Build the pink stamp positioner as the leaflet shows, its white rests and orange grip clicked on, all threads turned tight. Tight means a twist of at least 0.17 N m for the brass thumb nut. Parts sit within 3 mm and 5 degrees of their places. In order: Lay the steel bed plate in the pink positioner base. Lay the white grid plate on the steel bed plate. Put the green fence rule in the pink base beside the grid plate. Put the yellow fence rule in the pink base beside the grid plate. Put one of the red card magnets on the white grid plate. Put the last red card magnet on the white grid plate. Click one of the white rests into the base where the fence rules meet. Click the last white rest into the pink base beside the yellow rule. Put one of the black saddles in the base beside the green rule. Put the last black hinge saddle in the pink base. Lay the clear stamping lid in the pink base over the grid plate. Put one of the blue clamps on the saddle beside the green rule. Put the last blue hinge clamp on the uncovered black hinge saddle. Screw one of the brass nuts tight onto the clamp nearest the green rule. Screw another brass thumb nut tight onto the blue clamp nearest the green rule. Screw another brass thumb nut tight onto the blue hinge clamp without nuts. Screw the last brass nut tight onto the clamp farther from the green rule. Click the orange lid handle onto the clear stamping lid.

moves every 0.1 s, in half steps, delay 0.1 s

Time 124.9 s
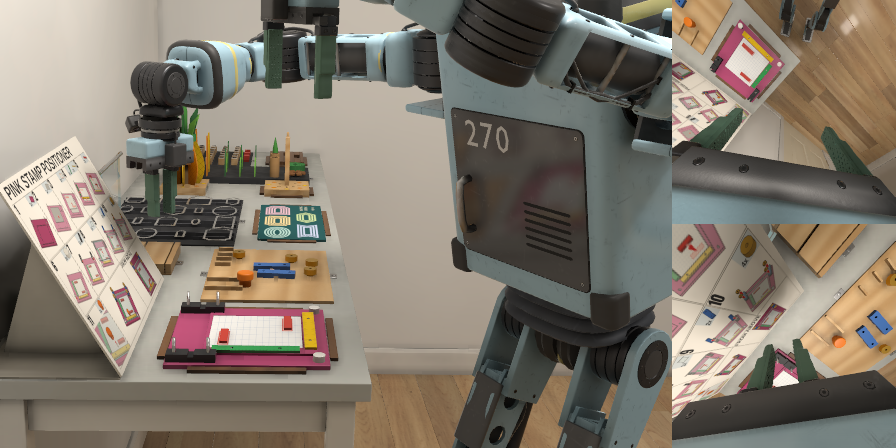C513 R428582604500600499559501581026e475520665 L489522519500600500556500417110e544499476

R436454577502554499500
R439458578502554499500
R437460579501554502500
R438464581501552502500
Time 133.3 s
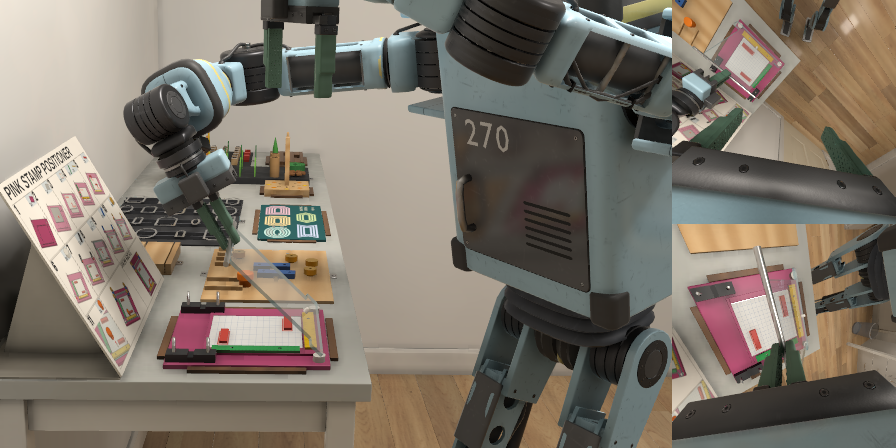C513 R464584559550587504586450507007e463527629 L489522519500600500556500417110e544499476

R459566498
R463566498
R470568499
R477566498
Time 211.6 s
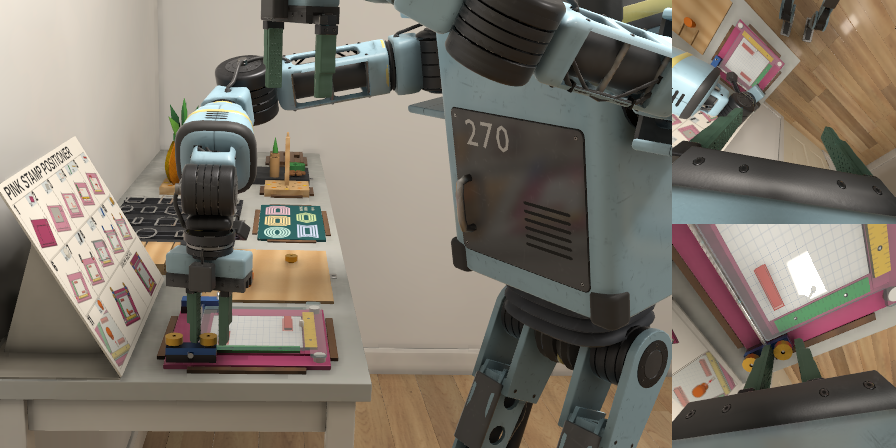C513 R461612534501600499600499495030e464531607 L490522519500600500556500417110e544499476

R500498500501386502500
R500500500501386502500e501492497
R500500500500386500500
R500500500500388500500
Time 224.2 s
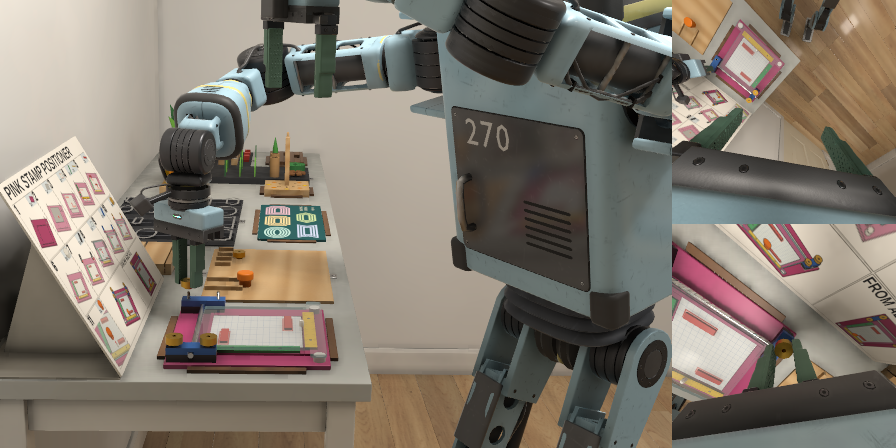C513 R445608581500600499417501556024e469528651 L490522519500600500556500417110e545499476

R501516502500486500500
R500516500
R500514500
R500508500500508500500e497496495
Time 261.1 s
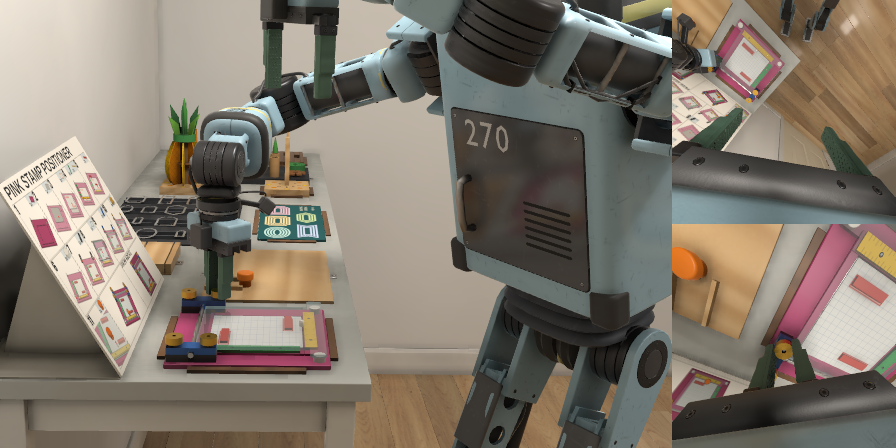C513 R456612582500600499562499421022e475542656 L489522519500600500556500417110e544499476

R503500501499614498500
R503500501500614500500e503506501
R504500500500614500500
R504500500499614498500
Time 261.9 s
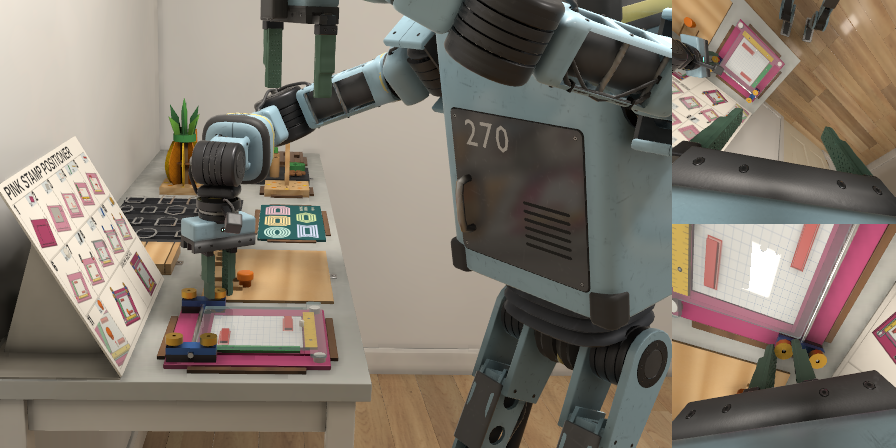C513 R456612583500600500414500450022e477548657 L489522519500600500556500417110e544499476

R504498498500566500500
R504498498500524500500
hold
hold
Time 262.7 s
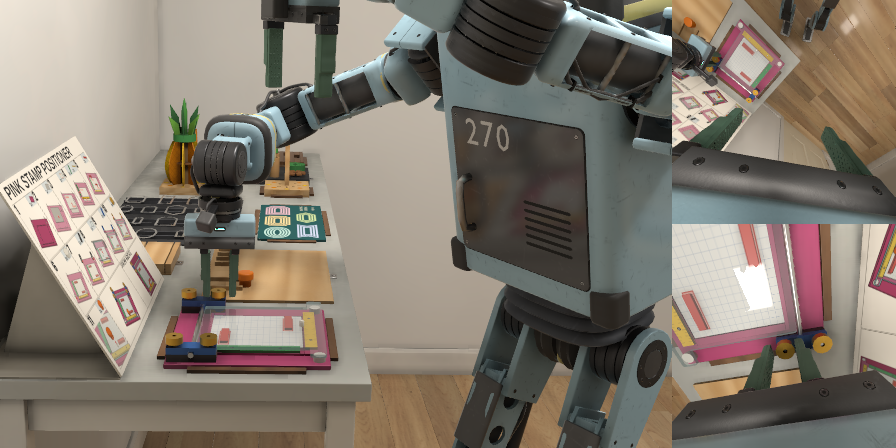C513 R457612583500600499401500489030e478548657 L490522519499600500556500417110e545499476

R499500498500492500500
R500500500500452500500
R500500500500410500500
R500500500500390500500
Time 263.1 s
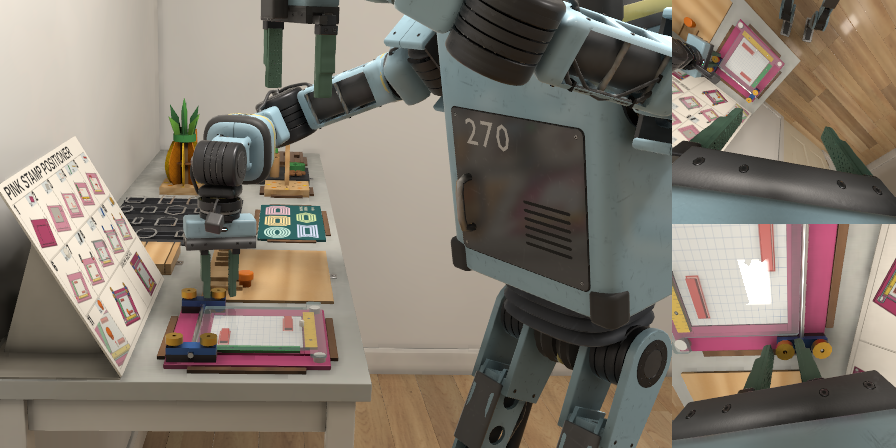C513 R457612582500600499407500464030e478548657 L489522519500600500556500417110e545499476

R498500501500386500500
R498500501500386500500e491484500
R500500500500386500500
R500498500500386500500
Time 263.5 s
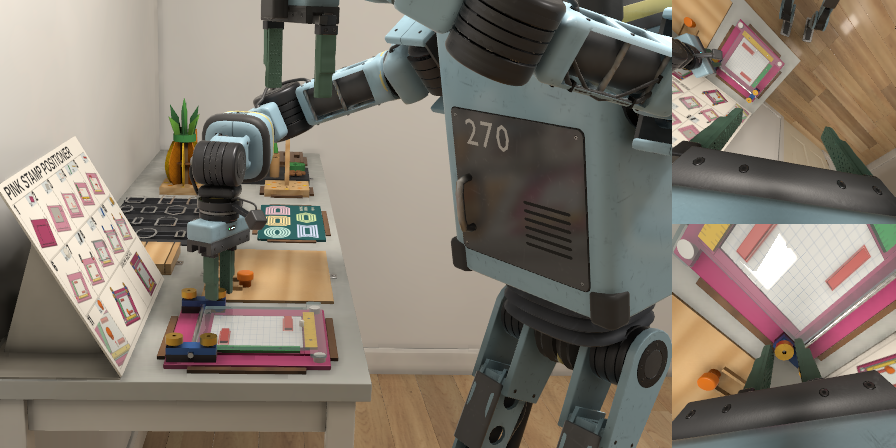C513 R457612582500600499465499406030e476546657 L489522519500600500556500417110e544499476

R500498500500388500500
R501500502500386500500
R500500500500386500500e495486498
R500500500500386500500
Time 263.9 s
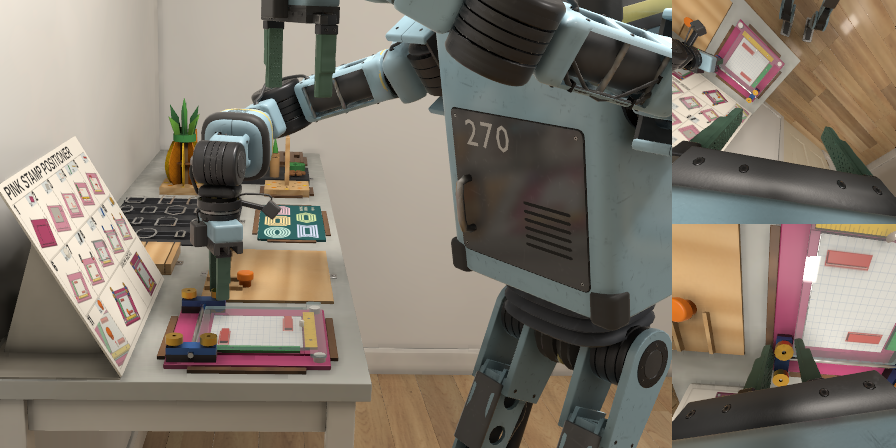C513 R457612583501600499548499412030e476544657 L490522519500600500556500417110e544499476

R500500500500386500500
R500502500500386500500
R498500501500386500500
R500500500501386502500
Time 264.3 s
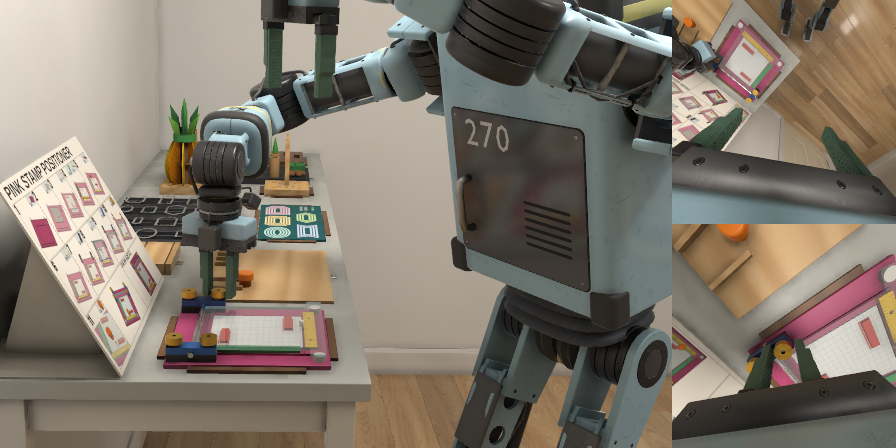C513 R457612582501600499598499479030e475542656 L489522519500600500556500417110e544499476

R500500500498386501500e495486498
R500500500500386500500
R498498501500386500500
R500500500500386500500
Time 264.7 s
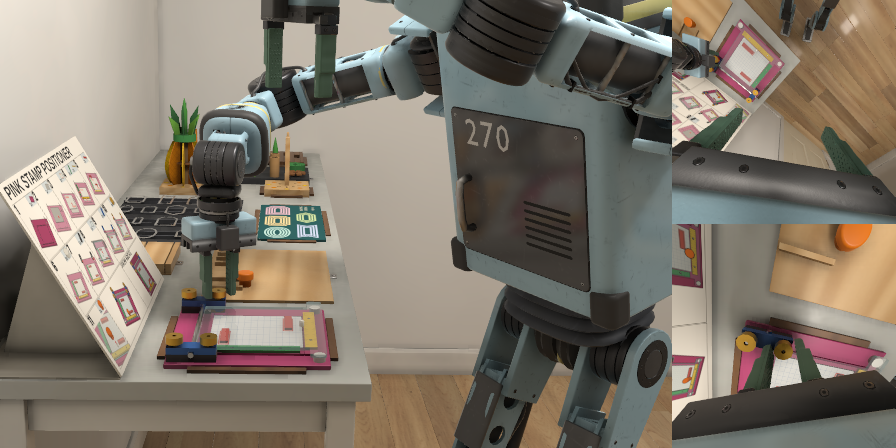C513 R457612582500600499580500560030e474539656 L490522519500600500556500417110e544499476

R500500500500386500500
R500500500500386500500
R500500500500394500494e495488498
R500500500500434500500
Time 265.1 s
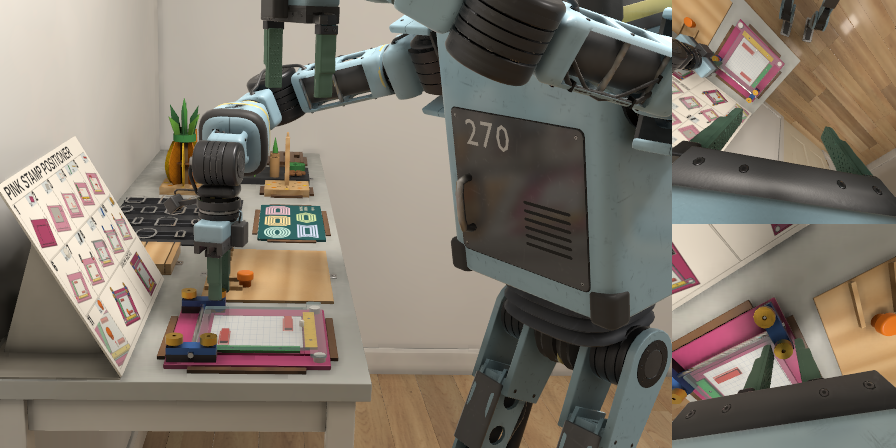C513 R457612582501600499507501600030e473538656 L490522519500600500556500417110e544499476

R500498500498476501494
hold
R500500500500508500494
R500500500500548500500
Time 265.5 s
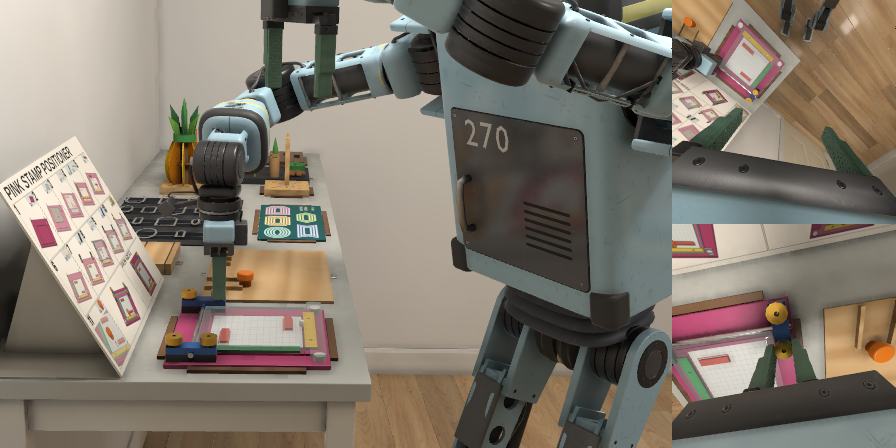C513 R457612582501600499488501599023e473537656 L489522519500600500556500417110e544499476

R500500500500592500494
R500500500500610500500
R500500500500612500500
R501500502500614500500
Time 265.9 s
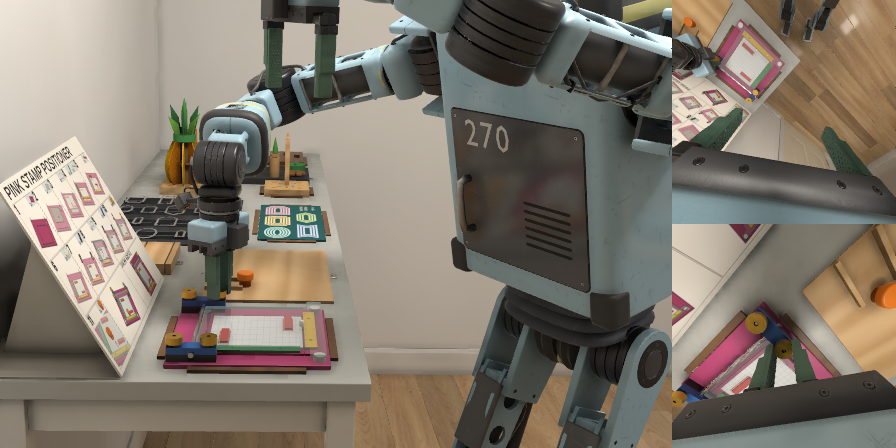C513 R457612582500600499552501586022e473538656 L489522519500600500556500417110e544499476

R501500502500614500500e503502501
R501500502500614500500
R501500502499614498500
R501500502499614498500
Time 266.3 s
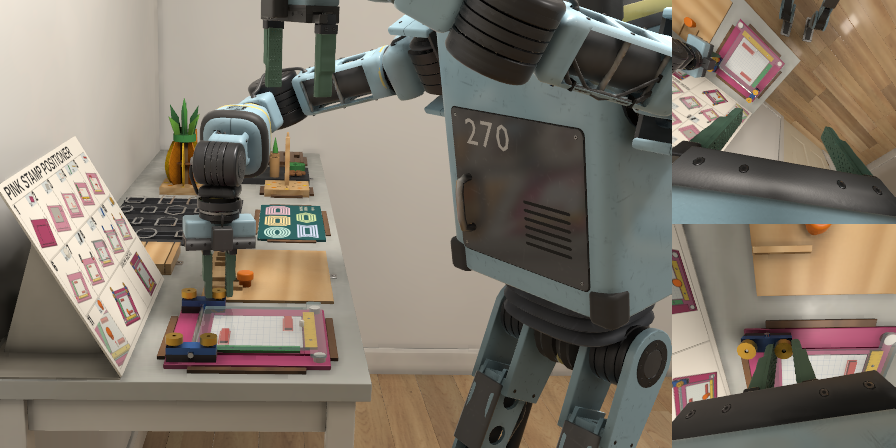C513 R457612582500600499599500517022e474540656 L489522519500600500556500417110e545499476

R501500502500614500500
R503500501500614500500e501504502
R503500501499614498500
R503498501499614498500
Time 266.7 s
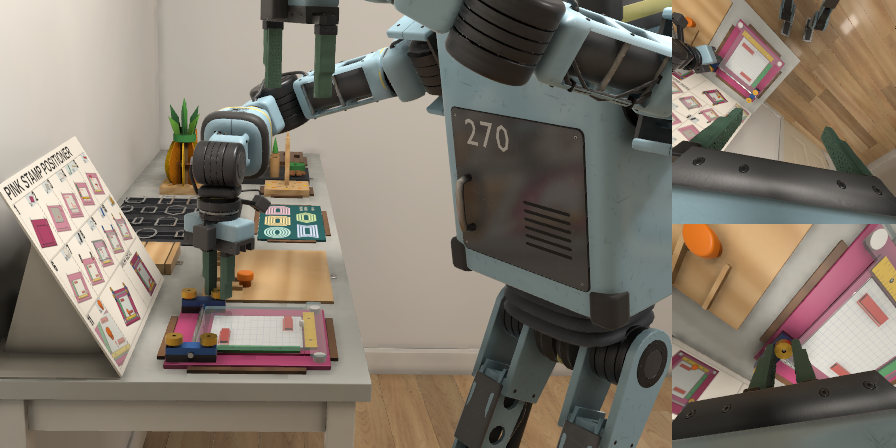C513 R456612582500600499577500436022e475542656 L489522519500600500556500417110e544499476

R503498501499614498500
R503498501499614498500
R504498500499614498500
R504498500499614498500e503504501
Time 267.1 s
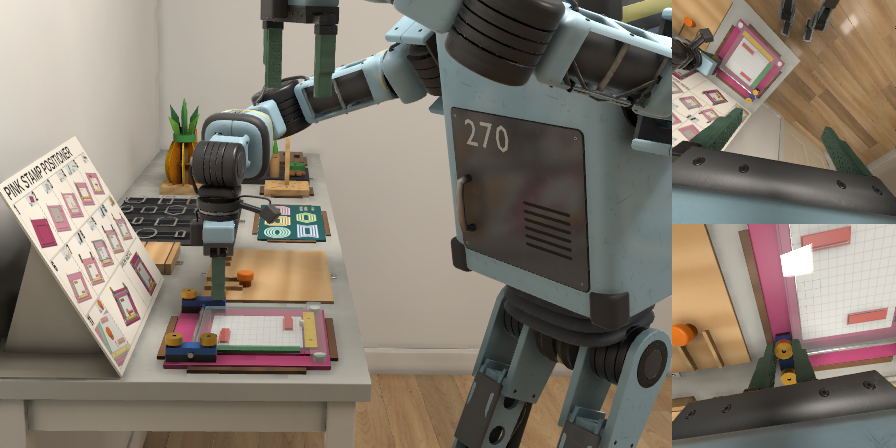C513 R456612583500600499502499400022e476544657 L489522519500600500556500417110e544499476

R504498500499614498500
R504498498499614498500
R504498498499614498500
R504498498497614499500
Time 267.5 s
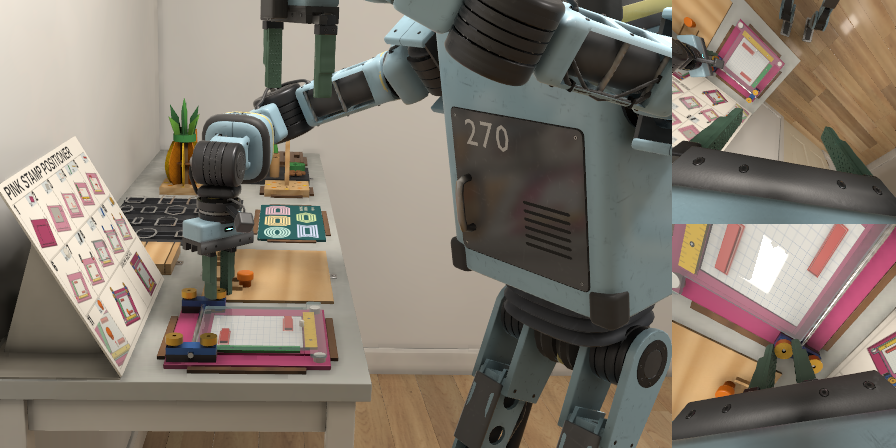C513 R456612583500600500426500433022e477546657 L489522519500600500556500417110e544499476

R504498498497606499500e505506502
R504498498500566500500
R504498498500524500500
hold
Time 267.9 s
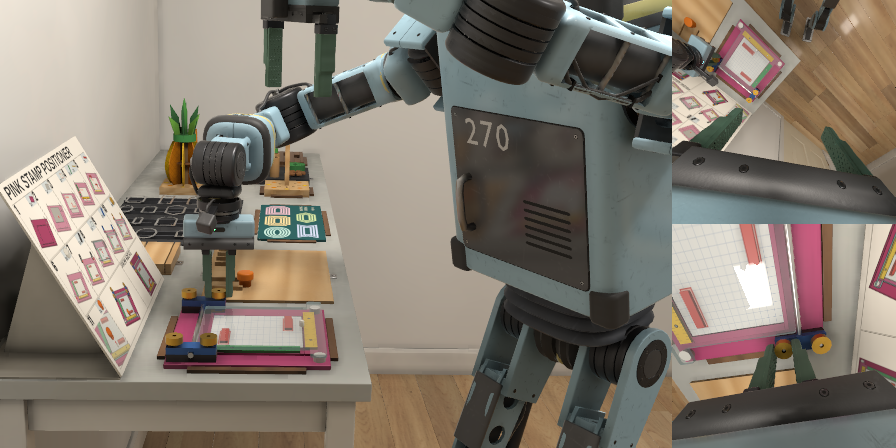C513 R457612583500600499401500488022e478548657 L489522519500600500556500417110e545499476

hold
R503498496500498500510
R503498496500498500508
hold
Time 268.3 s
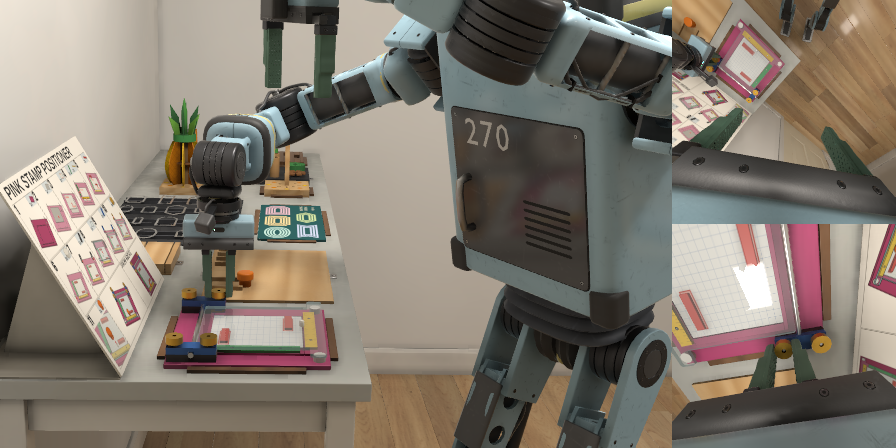C513 R457612583500600499401500489029e478548657 L489522519500600500556500417110e545499476

R500500500
R499502503500492500500
R499500503500452500500
R500500500500410500500
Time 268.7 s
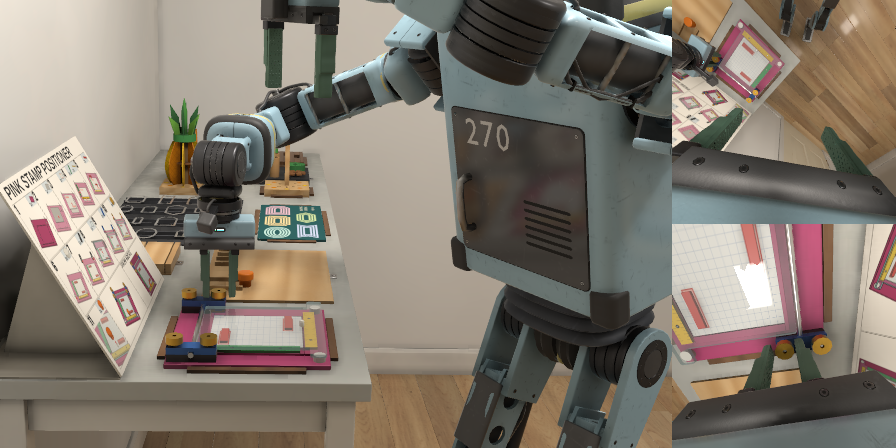C513 R457612583500600499402500482030e478548657 L489522519500600500556500417110e545499476

R499500498500390500500
R500500500500386500500
R500500500500386500500e492484502
R500498500500386500500
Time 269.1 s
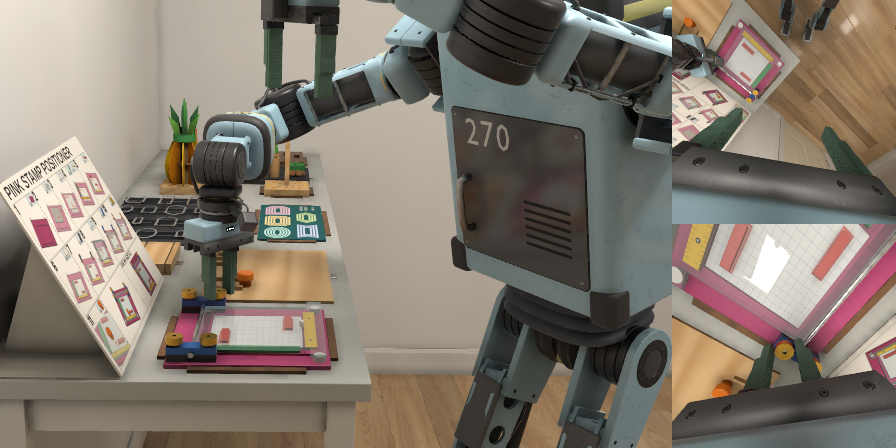C513 R457612582500600499446499416030e477547657 L489522519500600500556500417110e545499476

R500498500500386500500
R500498500500386500500
R500502500500388500500
R498500501500388500500
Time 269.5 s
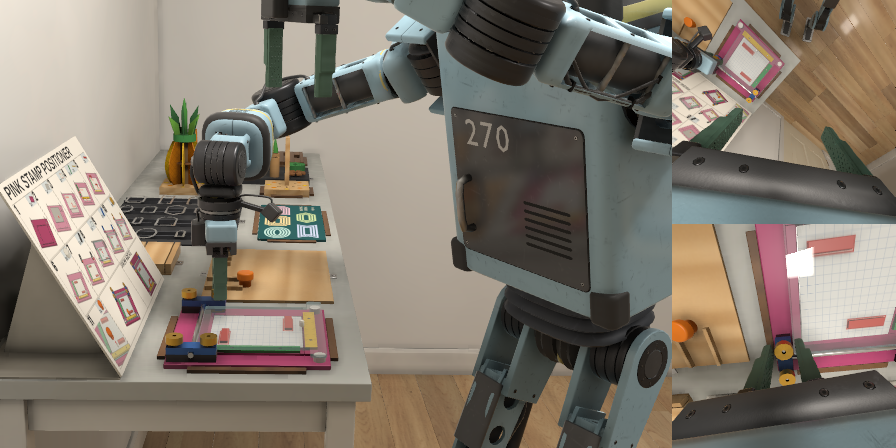C513 R457612582500600499529499404030e476544657 L490522519499600500556500417110e544499476

R500500500500386500500e495486498
R500500500500386500500
R500500500500386500500
R500500500500386500500
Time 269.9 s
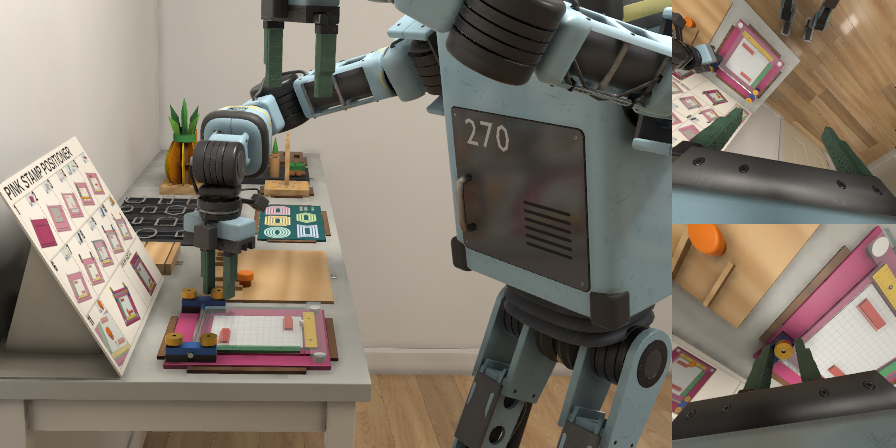C513 R457612582501600499591499459030e475541657 L490522519500600500556500417110e544499476

R500500500501386502500
R500500500501386502500
R500500500500386500500e495486498
R500500500500386500500
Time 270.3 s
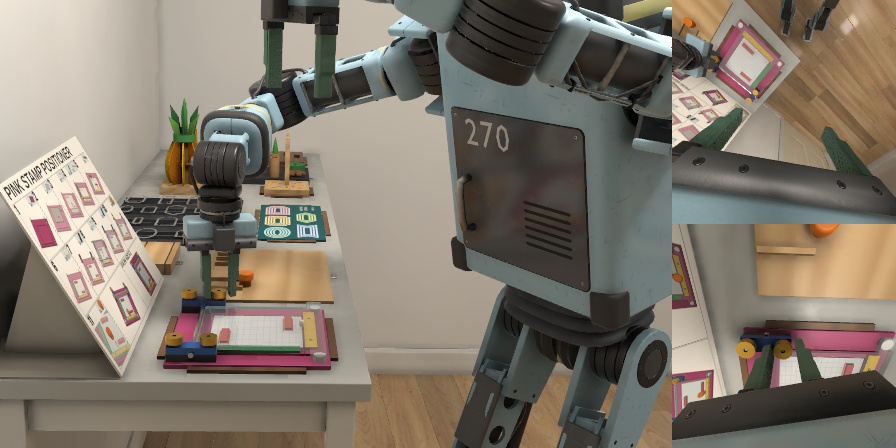C513 R457612582500600499591500542030e474540656 L489522519500600500556500417110e544499476

R500500500500388500500
R500500500500386500500
R498498501500386500500
R500500500500394500494
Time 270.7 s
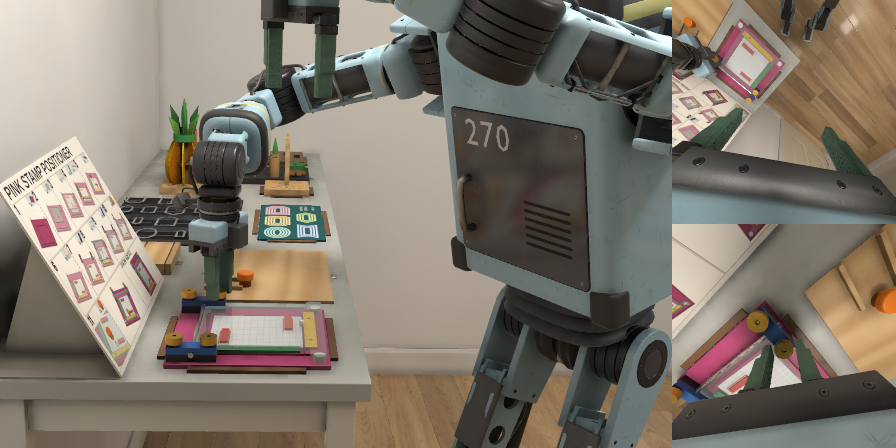C513 R457612582501600499528501596030e473538656 L489522519500600500556500417110e544499476

R500500500500434500500
R500500500500476500494
hold
R500500500500502500494
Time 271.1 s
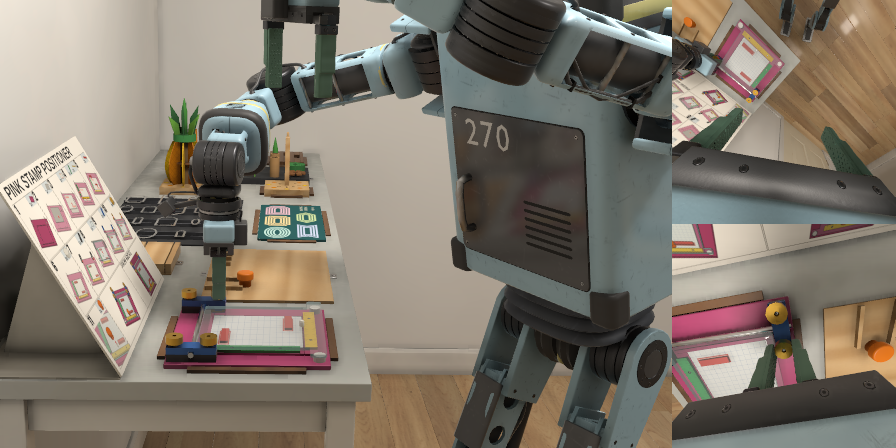C513 R457612582501600499487501599023e473538656 L490522519500600500556500417110e545499476

hold
R500500500500508500494
R500500500500548500500e498496501
R500500500500592500500
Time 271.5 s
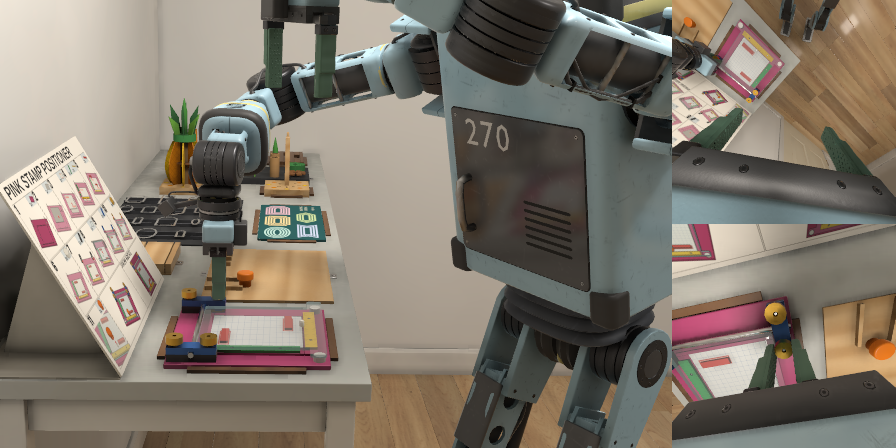C513 R457612582501600499495501600022e473538656 L489522519500600500556500417110e545499476

R500500500500612500500
R500500500500616500500
R500500500500618500500
R500500500500616500500
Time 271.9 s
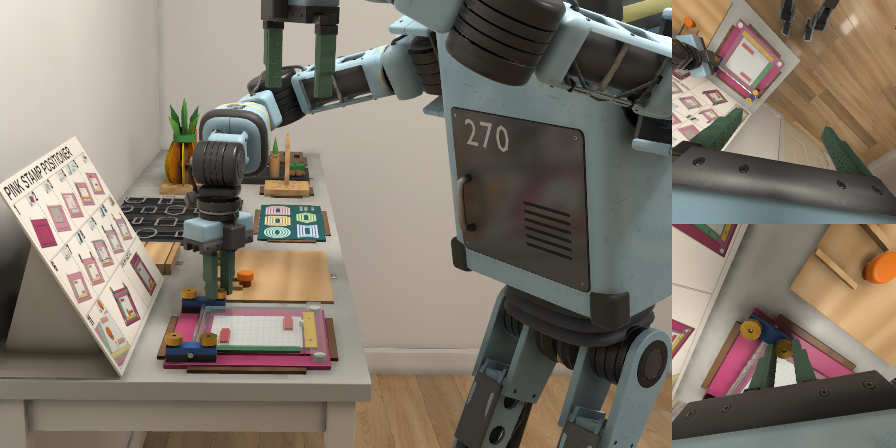C513 R457612582501600499571500571022e473539656 L489522519500600500556500417110e544499476

R501500502500616500500e503502501
R501500502500616500500
R501500502500616500500
R501500502500616500500
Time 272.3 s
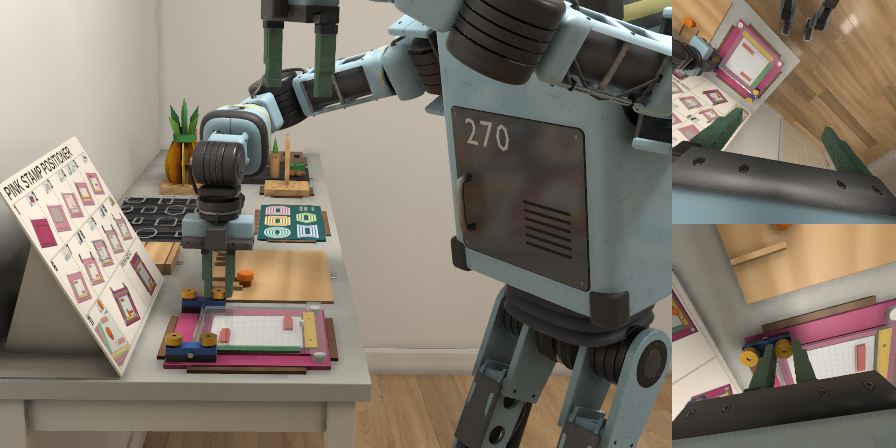C513 R457612582500600499600500492022e474540656 L489522519500600500556500417110e545499476

R503500501500616500500
R503500501500618500500
R503500501500616500500e501504502
R503500501499616498500
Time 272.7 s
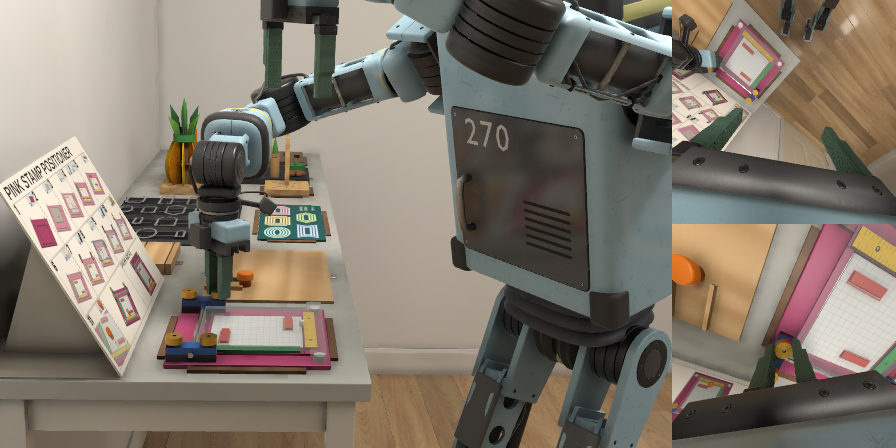C513 R456612582500600499557499418022e475543656 L489522519500600500556500417110e545499476

R503500501499616498500
R503500501500616500500
R504500500500616500500
R504500498499616498500e503506501
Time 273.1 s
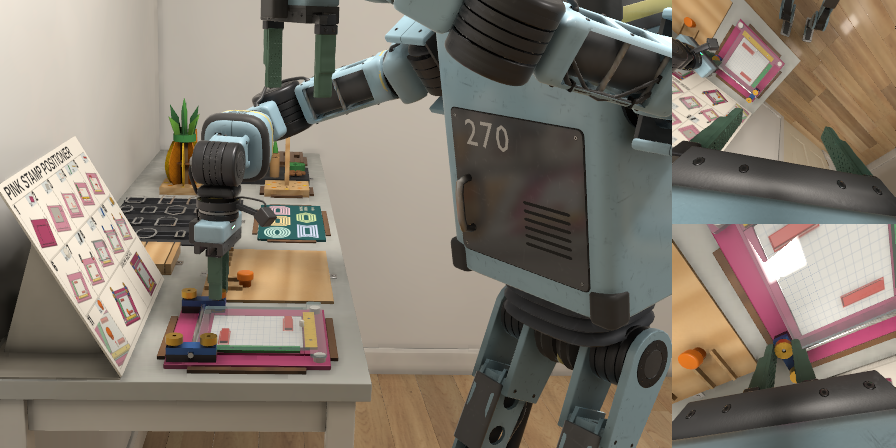C513 R456612583500600500474500403022e476545657 L489522519500600500556500417110e544499476

R504500498499606498500
R504500498500596500500
R502500499500592500500
R500500500500586500500
